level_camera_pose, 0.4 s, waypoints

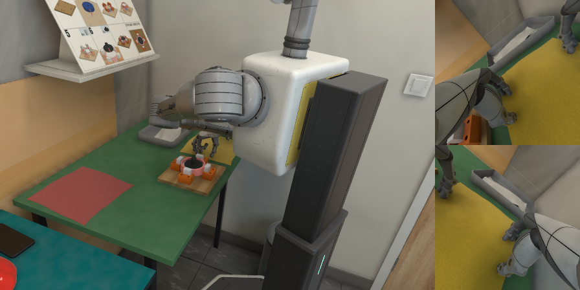R 80 680 1420, -1 100 0, -94 -1 34, 55, tips 12 10 134, 26 76 136, 6 87 135, -11 44 71. L 13 680 1230, -1 100 0, 94 1 -34, 46, tips 14 -22 134, 26 -78 135, 7 -89 135, -11 -43 72. Base. Camera 696, 5 46 89, 100 -10 0
R520670605499600500406499534055t500500500i500500500m500500500r500500500 L503670558499600500594501466046t500500500i500500500m500500500r500500500 B500500500

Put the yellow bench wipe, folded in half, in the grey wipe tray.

R520671605499600500406499534000t504541490i497479493m500480495r500500497 L503671558499600500594501466031t501494500i500499500m500501500
